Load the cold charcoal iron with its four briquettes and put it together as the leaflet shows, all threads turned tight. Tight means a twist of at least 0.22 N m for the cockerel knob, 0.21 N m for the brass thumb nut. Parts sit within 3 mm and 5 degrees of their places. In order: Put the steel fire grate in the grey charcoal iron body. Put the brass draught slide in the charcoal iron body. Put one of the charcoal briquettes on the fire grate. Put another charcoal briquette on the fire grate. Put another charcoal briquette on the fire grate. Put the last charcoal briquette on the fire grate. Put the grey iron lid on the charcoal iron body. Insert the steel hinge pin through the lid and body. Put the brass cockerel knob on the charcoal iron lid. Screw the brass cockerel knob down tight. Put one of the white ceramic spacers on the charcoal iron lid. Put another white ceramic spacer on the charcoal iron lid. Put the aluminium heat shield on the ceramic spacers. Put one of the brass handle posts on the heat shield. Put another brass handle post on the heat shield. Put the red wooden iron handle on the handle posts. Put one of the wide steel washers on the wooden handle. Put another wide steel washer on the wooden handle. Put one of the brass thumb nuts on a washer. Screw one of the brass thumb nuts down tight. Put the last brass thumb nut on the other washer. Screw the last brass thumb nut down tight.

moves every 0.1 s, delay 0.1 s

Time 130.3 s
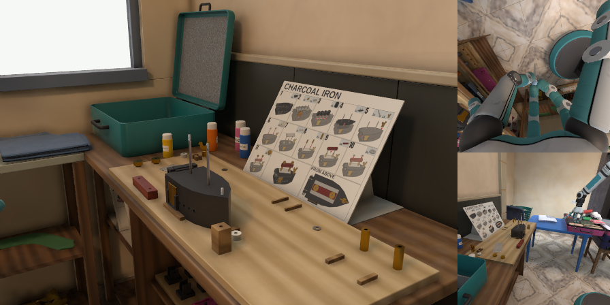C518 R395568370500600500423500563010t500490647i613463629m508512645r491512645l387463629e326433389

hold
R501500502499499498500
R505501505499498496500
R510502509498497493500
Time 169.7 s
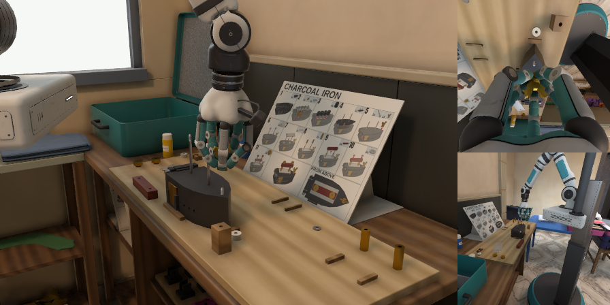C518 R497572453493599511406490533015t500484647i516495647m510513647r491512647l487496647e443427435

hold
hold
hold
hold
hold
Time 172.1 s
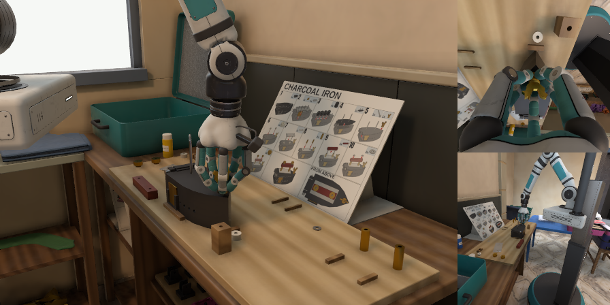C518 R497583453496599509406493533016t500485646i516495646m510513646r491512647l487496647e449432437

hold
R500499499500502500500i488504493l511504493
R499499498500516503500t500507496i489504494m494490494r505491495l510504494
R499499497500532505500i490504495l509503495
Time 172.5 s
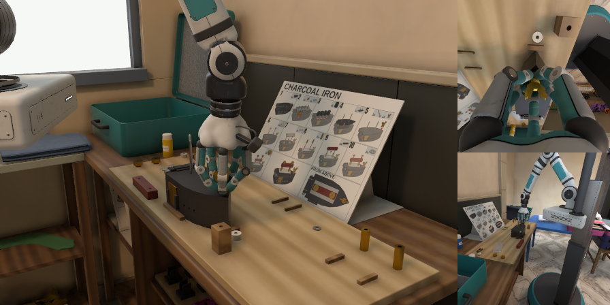C518 R497583453495599510410491542016t500484646i516495646m510513646r491513647l487496647e450432437

R499499497498542506500t500507497m494492495r504491496
R499499498497547506500t500506497i491504495l509502495
R498499499497550505500i492504495r504491495
R498499499497550505500m494492495l508501496
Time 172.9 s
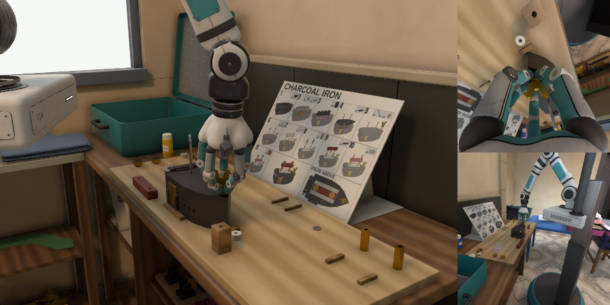C518 R497583453494599511459488590016t500484646i516495646m510514647r491513647l487497647e450432437

R498499499497550506500
R498499499497550506500r503492496
R498499499497550506500
R498499499497550506500
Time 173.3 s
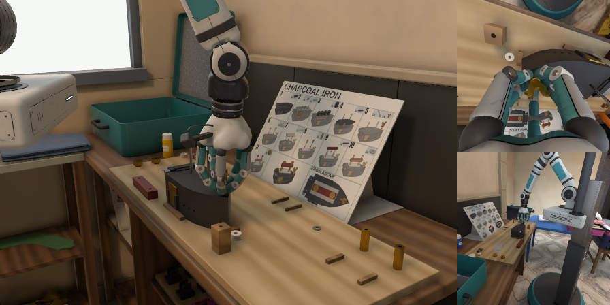C518 R497583453494599510534492594016t500484647i516494647m511513647r491512647l487496647e450432437

R499499499497550506500
R499499500497550505500
R499499500497550505500
R499499500498550506500t501506497m493493495r504494497l507501497
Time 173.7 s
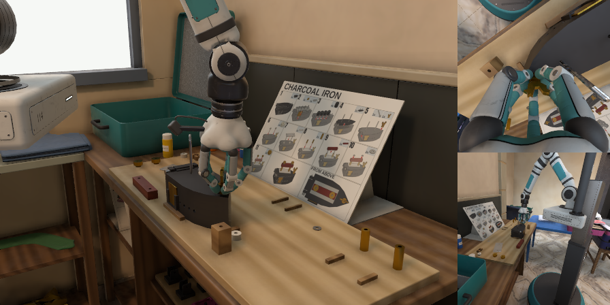C518 R497583453494599510590501544016t500484647i517494647m511513647r491512647l487496647e450432437

R499499500498550506500
R499499500497550505500
R500499500497550505500
R500499500498550505500
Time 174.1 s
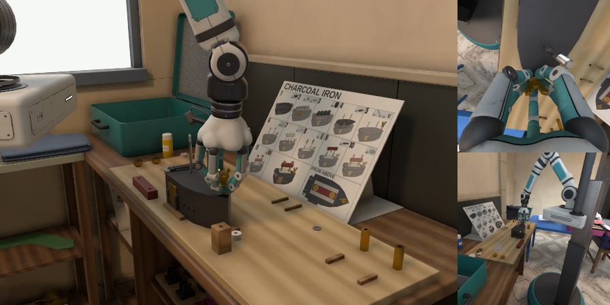C518 R497583453494599510595509469016t500484647i517494647m510513646r491512647l487496647e450432437

R500499500498550505500
R500499500497550506500
R501499500497550506500t501507497m494495496r505495497l508500496
R501499500497550505500
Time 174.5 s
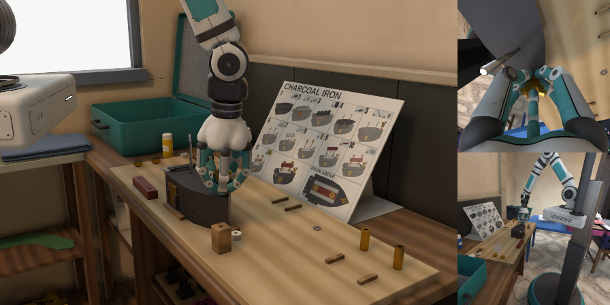C518 R497583453493599510546512412016t500483647i516494646m509513646r490512647l486495647e450433437

R500499500497550504500
R500498500497550504500
R501498499498550505500
R501499499498549505500
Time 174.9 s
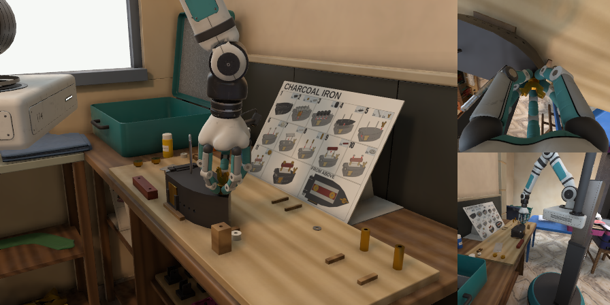C518 R497583453494599510471508405016t500484647i515495646m509513646r490512647l486495648e450433437

R500499499497550505500
R500498499497550505500i493503497m496494497r506494496l509502495
R500498499497547505500
R500499498497542504500
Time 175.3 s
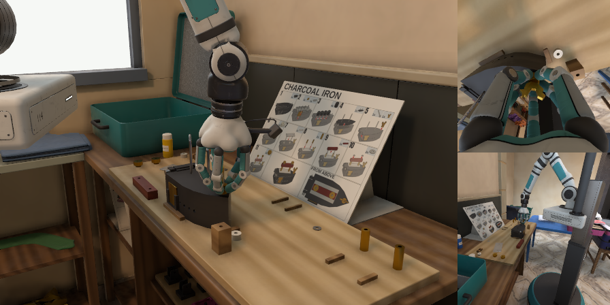C518 R497583453493599510414500449016t500484647i515495646m509514646r490513648l486495648e450433437

R500499498498529503500
R500499498500512501500
hold
R499498498500500500500t500506496i493501497m497493496r507493495l510502495
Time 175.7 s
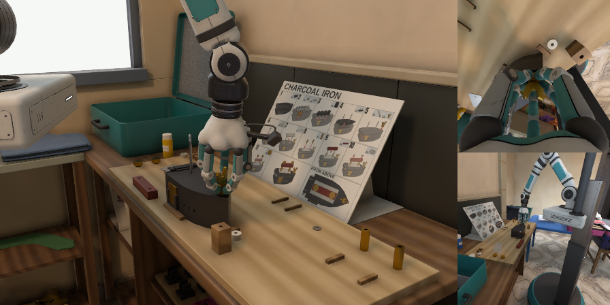C518 R497583453494599511404497474016t500484647i515496646m508514646r490513648l485495647e450433437

hold
hold
R499499499500500500500
hold
hold
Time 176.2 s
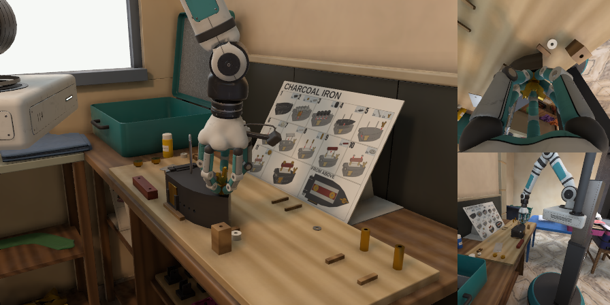C518 R497583453494599510403497474016t500484646i515495646m509514646r490513648l486495647e450433437

hold
hold
R499499499
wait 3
R500499498500499500500t500504498i496501498m498496498r505495496l506502497
R500499498501497500500t500501499i499500499m500499499r501499499l501501499
R500499498501497500500t500499500i501500500m501500500r500501500l499500500
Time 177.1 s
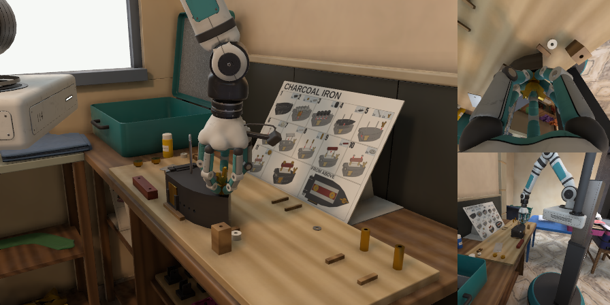C518 R497583453494599510404497472017t500484646i516495646m509514646r490513648l485495648e450433437

R500499498501495499500m501500500
R500499499502482498500t500499500i501499500m501500500r500501500
R500499499503468497500t500499500i501499500m501501500r500501500l500499500
R499499499504458496500t500496500i504498500m502503499r498503499l497499499
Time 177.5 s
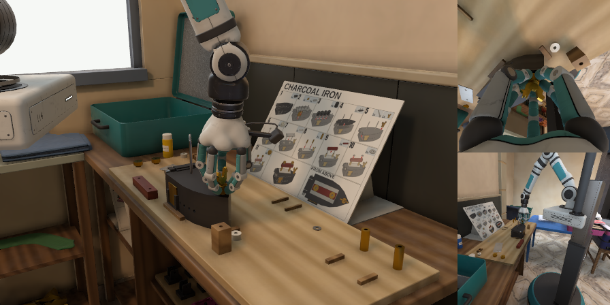C518 R497583453493599511411499454020t500483646i516495646m510516647r489515648l484495648e450433437

R499499499504453495500m502503500r497503499l496499499
R499499498504450494500r498503499
R499499499504449494500m501500501l496499500
R499499499504449494500t500499500m501500500
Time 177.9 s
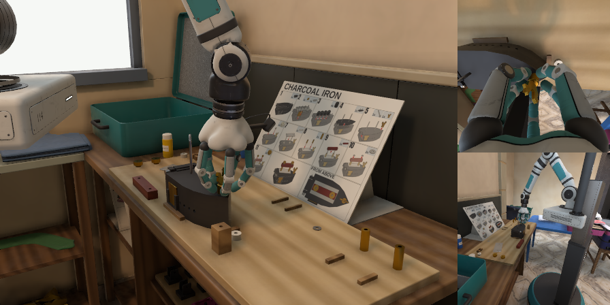C518 R497583453493599512465508407027t500479646i520493646m512518646r487518647l480493647e451433436

R499499499504448494500l499500500
R499499499504448494500
R499499499504448493500
R499499499504448493500
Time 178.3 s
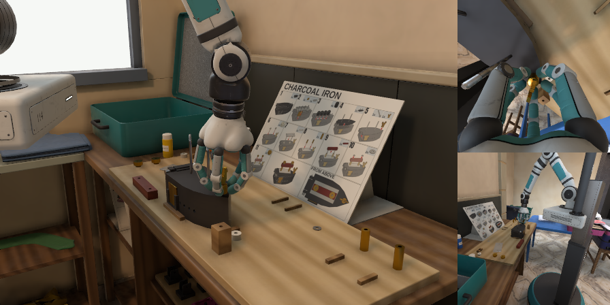C518 R497583453493599512552514415028t500478646i520493646m513518646r486518647l479493647e450433436

R499499499504448494500
R500499499504448494500
R499500499504449494500
R499500499504449494500i501500500
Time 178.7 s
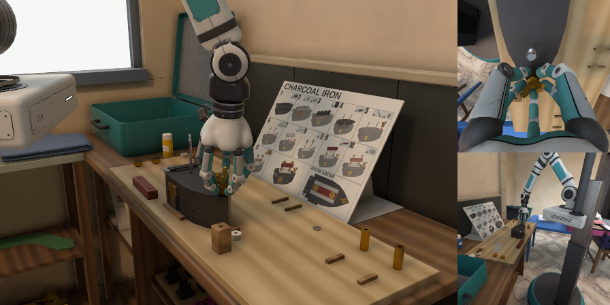C518 R497583453493599512597509478029t500478646i520493646m513518646r486518647l479493647e451433436

R499499499504448494500
R499499499504448494500
R499499499504448493500
R500499499504448493500
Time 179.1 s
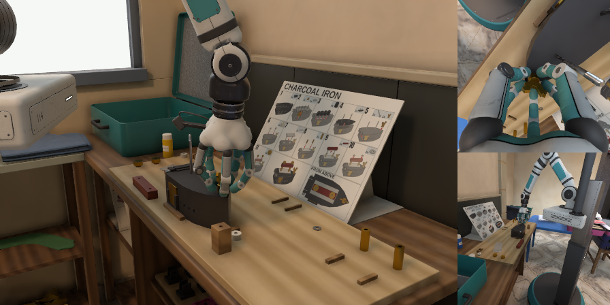C518 R497583453493599512584499555029t500478646i521493646m513518646r486518647l479493647e451433436

R499499499504449494500
R499499499503449494500
R499499499504448493500
R499499499504448493500
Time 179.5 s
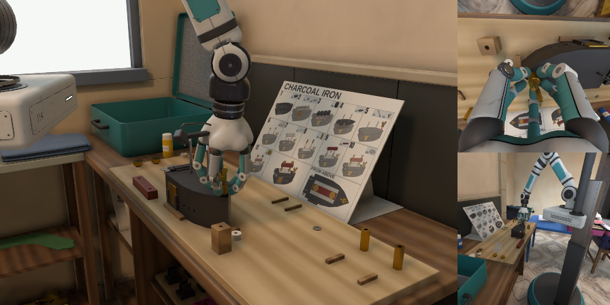C518 R497583453493599512519489598029t500478646i521493646m513518646r486518647l479493647e451433436

R499499499504448494500
R499499499504448494500
R500500499503449493500
R499499499503449493500
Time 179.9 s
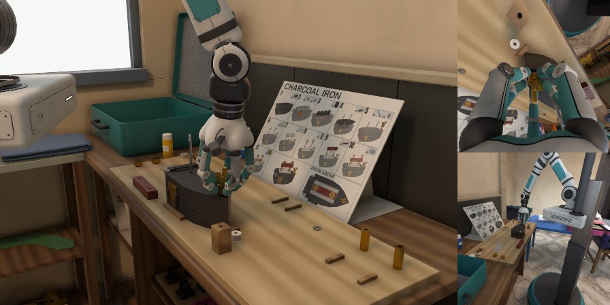C518 R497583453493599512443486581029t500478646i521493646m513518646r486518647l479493647e451433436

R499499499503452494500
R499499499502458495500
R499499499501473496500
R499499499500490498500
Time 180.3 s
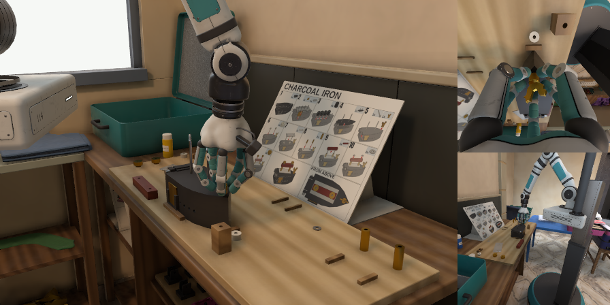C518 R497583453493599511407490536029t500478646i521493646m513518646r486518647l479493647e450433436

R499499499500498500500
hold
Rr501499499l502501499
R499500499500501500500t500504500i497501500m498497500r503496499l505502499
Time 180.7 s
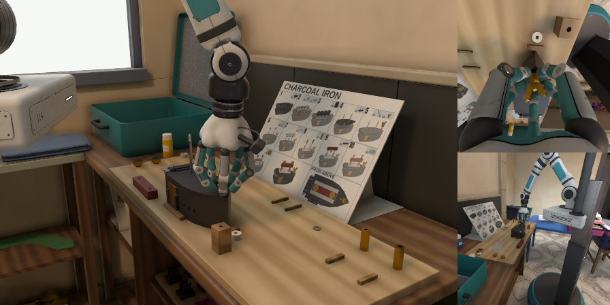C518 R497583453493599510406490532028t500478646i521493646m513518646r487518647l479493647e450433437

R499500499500502500500t500505500i496501500r503496500l506502499
R499499499500503500500t500505500m498496500l505501500
R499499499500503500500t500505500i496502500m498496500r503496500l504501500
R499499499500503500500t500505500i496502500m497496500r503496500l504501500
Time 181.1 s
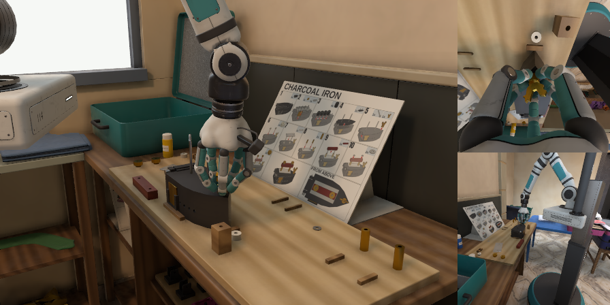C518 R497583453494599510407490536019t500484647i517494646m511515647r489515647l484495647e450433437

R499499499500503500500t500501500m500501500r500500499l500500499
R499500499499513501500t500502499i499500500m498498499r502498499l502501499
R499500499499528503500t500505497i495502497m495494496r505493496l507502496
R499499499498540504500t500507497i493503496m493492495r506491495l509503496
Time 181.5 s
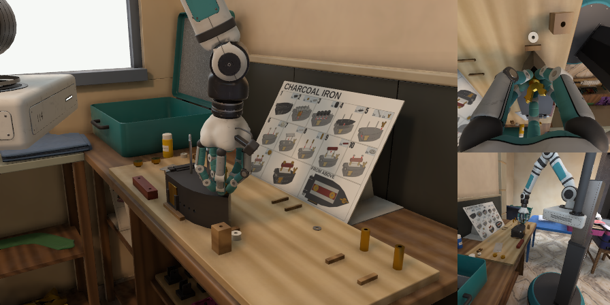C518 R497583453494599511418489556018t500485647i516494647m511514647r491514647l485496646e450433437

R499499499497547505500l508502496
R499499499497551506500t500506497r504492496
R499499499497552506500l506501497
R499499499497552506500
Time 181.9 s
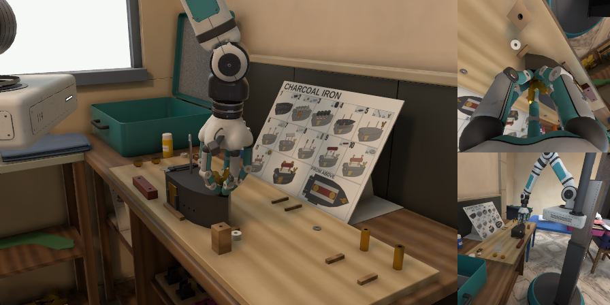C518 R497583453494599511479488597017t500485647i515495647m511514647r491514647l486496646e450433437

R499499500497552505500
R499499500497552505500
R499499500497551506500
R499499500497551506500i493505496m495493496r502493497l505502498
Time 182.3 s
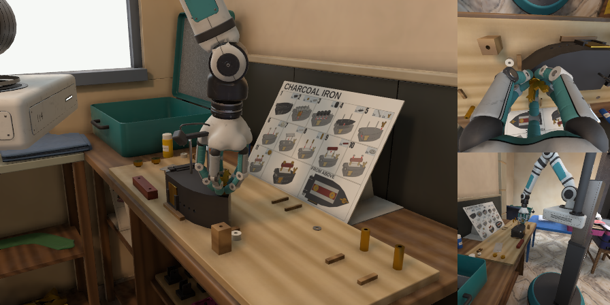C518 R497583453494599511555494583016t500484647i516494647m510514647r492513646l487495646e450433437

R499499500497552506500
R499499500497552506500
R500499500497552506500
R500499500497552506500t500508496i492505495m496493496r502494497
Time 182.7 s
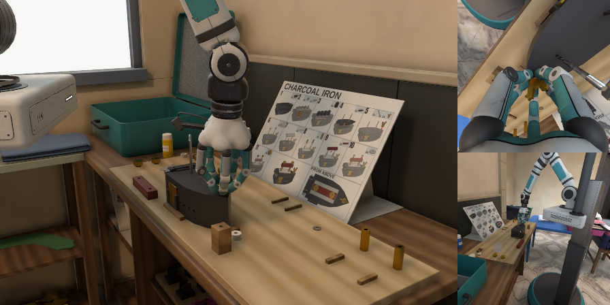C518 R497583453494599510598504519016t500484647i516494647m510513647r491513646l486495646e450433437

R500499500497552505500
R500499500497552505500
R500499500497552505500
R500499499497552505500
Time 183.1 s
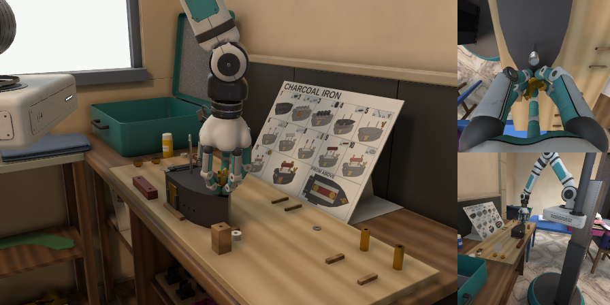C518 R497583453494599510581511443016t500484647i516495647m510513646r491513646l486495647e450433437

R500498499498551505500i492503495m498494497r501494497
R500498499498551505500
R500499499497552506500
R500499499497552506500i493503496r502494498l508502496
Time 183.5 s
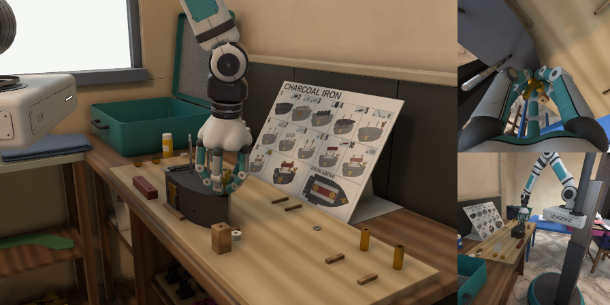C518 R497583453494599510515511402016t500484647i515495646m510513646r490513646l485495647e450433437

R500498499497552505500
R500498499497552505500
R500499499497552505500
R500499499497552505500
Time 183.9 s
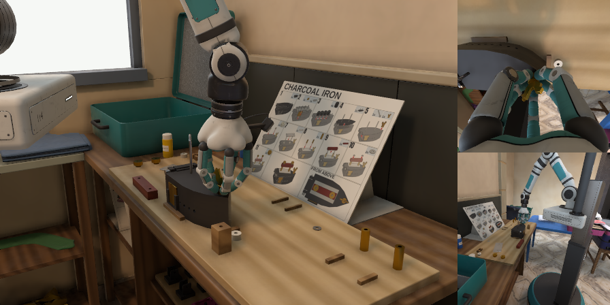C518 R497583453494599510440505420016t500484647i515495646m510513646r490513647l485495647e450433437

R500498499497548505500
R500498499498543505500
R499499499498531503500
R499499499499514501500
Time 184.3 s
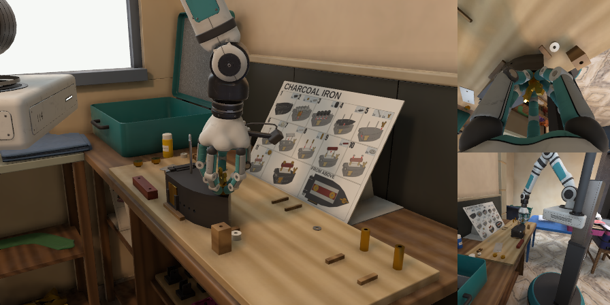C518 R497583453494599510404497471017t500485647i515495646m510513646r490513647l485495647e450433437

Rt500508496i494501497m497494498r502492496l509502495
Rt500506497i496501498m499496499r501494497l507501496
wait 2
Rm498496498r502494497
R499498498
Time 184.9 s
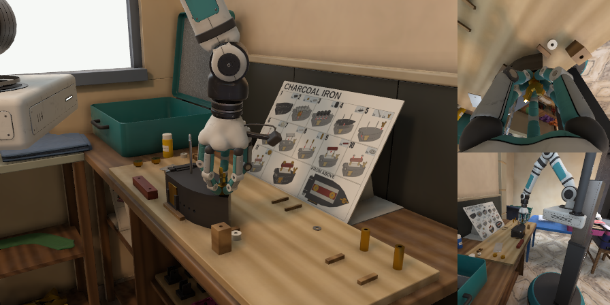C518 R497583453494599510404497473017t500484647i515495646m510513647r490513647l485495647e450433437

hold
Rm498495498l508502496
Rt500507496i494501497m497494497r503493496l509502495
Rt500508496r503492496
Rt500506497i495501498m498496498r503494497l507501496
R499498499501499500500t500502499i499500499m499499499r501498499l502501499
R499498499501498500500t500499500i501500500m500501500r500501500l499500500
R499499498500498500500m501501500r499501500
R499499498500495500500t500499500i501500500l499500500
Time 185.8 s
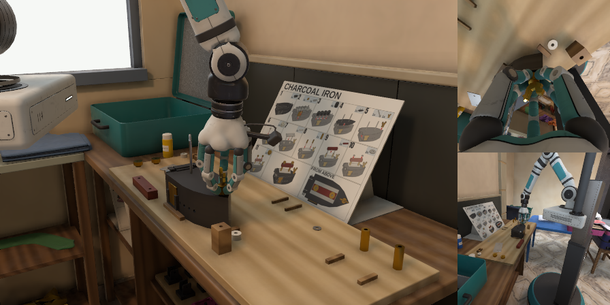C518 R497583453494599511404497471019t500483647i516495646m510515647r489514648l483495648e450433437

R499499499502482498500m501501500r499501500
R499499499504468497500t500497500i503499500m502503500r498502500l498499500
R499499499504458496500t500495499i505498500m503504500r498504499l495498499
R499499499504453495500m502502500
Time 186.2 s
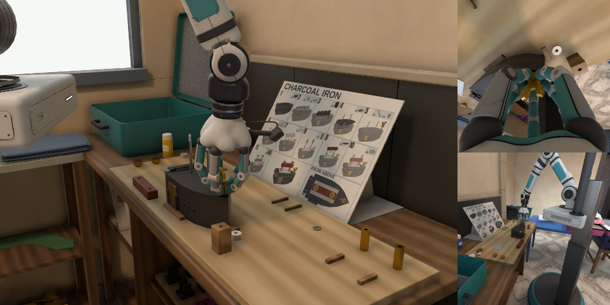C518 R497583453493599512426503433025t500480647i518494646m513517647r487516647l481494647e451433436

R499499499504450494500i503499501r499502500l498499500
R499499499504449493500i501500501
R499499499504449493500
R499499499504448494500
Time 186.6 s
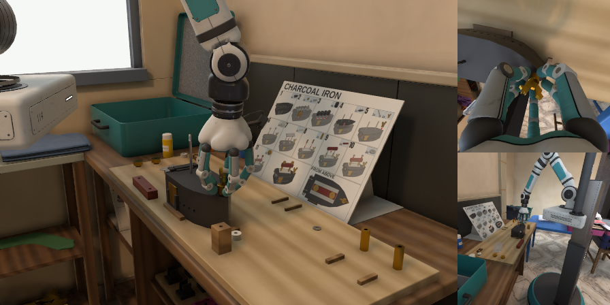C518 R497583453493599512494512401029t500477646i521493647m514518647r486518647l479493647e450433436

R499500499504448494500t500501500l500500499
R499500499504449494500
R499499499504449494500m499500500
R499499499504448494500
